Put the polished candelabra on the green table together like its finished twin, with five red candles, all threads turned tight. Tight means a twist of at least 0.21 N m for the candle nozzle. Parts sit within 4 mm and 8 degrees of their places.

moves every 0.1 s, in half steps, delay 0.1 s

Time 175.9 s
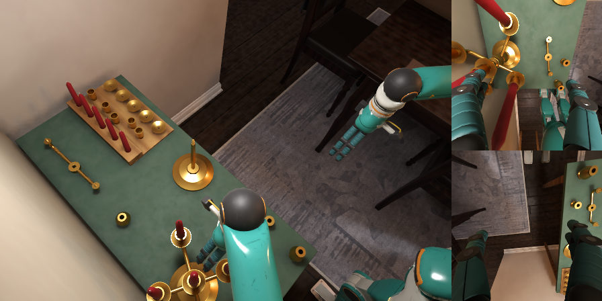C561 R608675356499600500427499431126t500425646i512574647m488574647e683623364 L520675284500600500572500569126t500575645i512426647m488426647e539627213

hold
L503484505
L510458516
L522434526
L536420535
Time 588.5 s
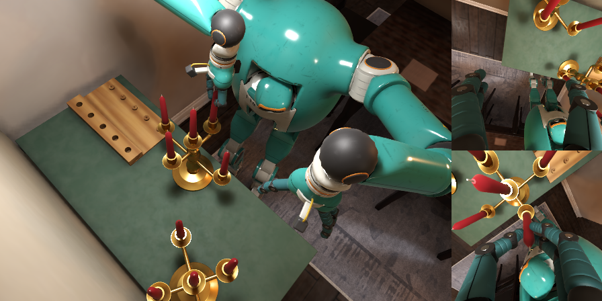C561 R512663375497600502475497597006t500488645i512513646m488510646e454598419 L551643294500600500414500552126t500575645i512426647m488426647e617617308

R500512500
R500512500
R500510500
R500508500
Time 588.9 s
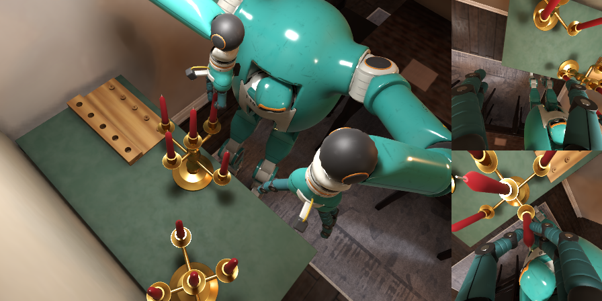C561 R512665375498600502475497597006t500488645i512513646m488510646e454599418 L551643294500600500414500552126t500575645i512426647m488426647e617617308

R500506500
hold
R500500500
hold
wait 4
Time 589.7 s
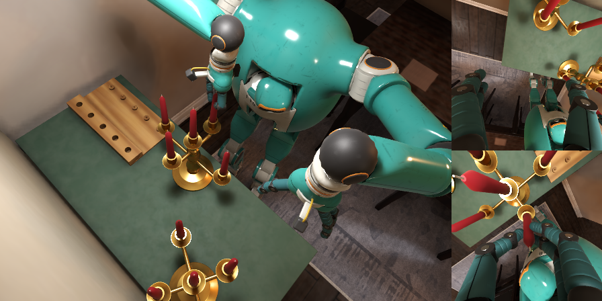C561 R512665375497600502475497597006t500488645i512513646m488510646e453599418 L551643294500600500414500552126t500575645i512426647m488426647e617617308

Rt500509496i500492497
Rt500504499i500496499m500496499
Rt500499500i500501500m500501500
Rt500498500i500502500m500502500
Rt500497500i500503500m500503500
Rt500497500i500504500m500504500
Rt500492500i500509500m500512500
Rt500484500i500516500m500518500
Rt500479500i500521500m500522500
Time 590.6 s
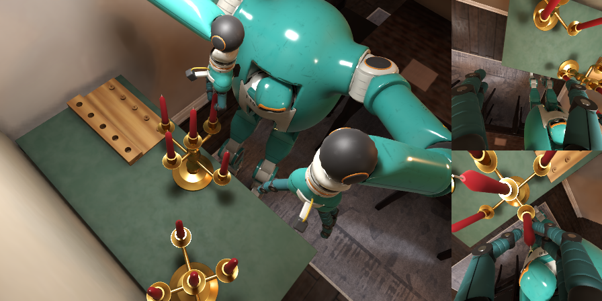C561 R512665375497600502475497597022t500480645i512520646m488518647e453599418 L551643294500600500414500552126t500575645i512426647m488426647e617617308

Ri500515500
Rt500491500i500508500
hold
Rm500502500
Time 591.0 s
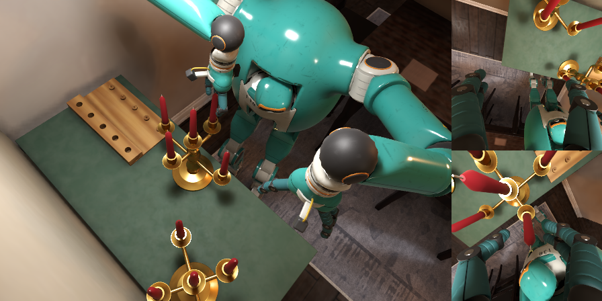C561 R512665375497600502475497597058t500462645i512537646m488537647e453599418 L551643294500600500414500552126t500575645i512426647m488426647e617617308

R500484500
R500460500
R500440500
R503430500
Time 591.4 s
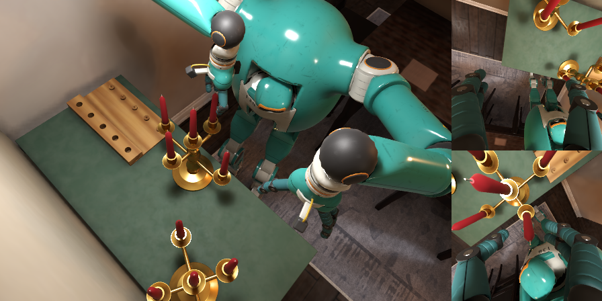C561 R512660375498600502475497597059t500461645i512537646m488538647e454597420 L551643294500600500414500552126t500575645i512426647m488426647e617617308

R507418501
R513406503e525466511
R520398504e532460509
R525398505e534462503
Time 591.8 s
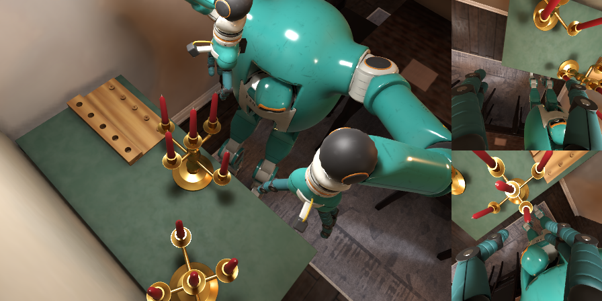C561 R514640375498600502475498597059t500461645i512538646m488538647e459590422 L551644294500600500414500552126t500575645i512426647m488426647e617617308

R523408506e533466501
R517430504e527476496
R509456502e517484501
Re507492504
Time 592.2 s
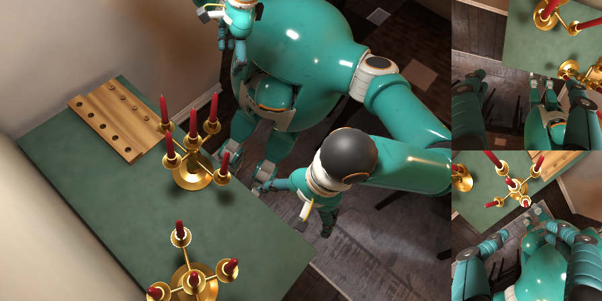C561 R518624377498600502474497597059t500461645i512538646m488538647e464585422 L551643294500600500414500552126t500575645i512426647m488426647e617617308

R500498500
hold
hold
hold
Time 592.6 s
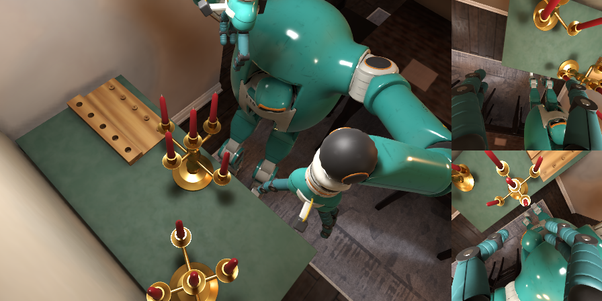C561 R519621377498600502475497597059t500461645i512538646m488538647e465584422 L551643294500600500414500552126t500575645i512426647m488426647e617617308

hold
hold
hold
hold
